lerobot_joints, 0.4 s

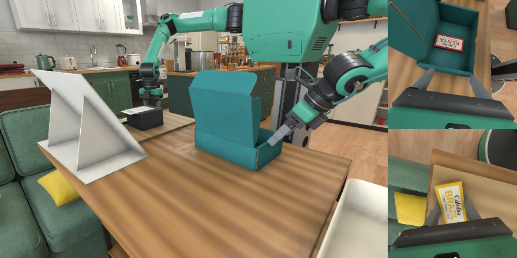R joints 94 66 -132 104 -99 52 -172, 490 -433 25, 1 1 -100, -53 85 0, 57. L joints 73 70 -106 120 94 -38 135, 441 240 84, 7 -56 -82, -99 -12 0, 90. Torso joints 702. Base. Camera 957 504 303, -58 -74 -35, -78 62 -2
{"right_j1.pos": 94.5, "right_j2.pos": 65.6, "right_j3.pos": -132.4, "right_j4.pos": 103.8, "right_j5.pos": -98.7, "right_j6.pos": 51.7, "right_j7.pos": -171.7, "right_grip.pos": 52, "left_j1.pos": 73.5, "left_j2.pos": 70.4, "left_j3.pos": -105.8, "left_j4.pos": 119.6, "left_j5.pos": 94.3, "left_j6.pos": -37.6, "left_j7.pos": 135.0, "left_grip.pos": 82, "t1.pos": 701.7, "forward.pos": 0.0, "left.pos": 0.0, "turn_left.pos": 0.0}

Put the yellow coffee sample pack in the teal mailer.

{"right_j1.pos": 94.9, "right_j2.pos": 65.8, "right_j3.pos": -132.4, "right_j4.pos": 104.4, "right_j5.pos": -99.4, "right_j6.pos": 52.2, "right_j7.pos": -171.0, "right_grip.pos": 42, "left_j1.pos": 73.5, "left_j2.pos": 70.4, "left_j3.pos": -105.8, "left_j4.pos": 119.6, "left_j5.pos": 94.2, "left_j6.pos": -37.6, "left_j7.pos": 135.0, "left_grip.pos": 82, "t1.pos": 701.7, "forward.pos": 0.0, "left.pos": 0.0, "turn_left.pos": 0.0}
